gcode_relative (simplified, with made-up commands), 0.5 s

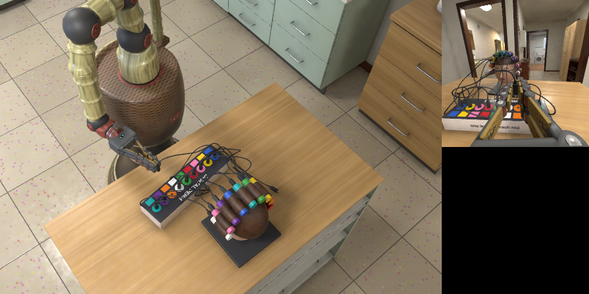R 374 -322 1027, 100 -5 -5, -5 -100 0, 12. Base. Camera 1041 -910 2437, -31 46 -83, 81 58 2

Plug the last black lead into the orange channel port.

G91 G1 X59.4 Y-7.9 Z-64.2 A-0.2 B0.0 C5.2 S0.0
